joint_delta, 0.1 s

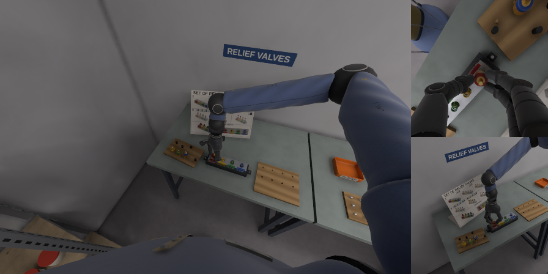R joints 86 20 -108 109 -73 -11 156, 625 13 77, 0 0 -100, 93 37 0, 19, tips 0 -22 177, 15 20 178, -15 21 178. Torso joints 866. Base. Camera 134 5 827, 63 8 -77, 12 -99 0

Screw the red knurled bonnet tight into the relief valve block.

R512500489506511502444499t500499500i500501500m500501500 T498 B500500500
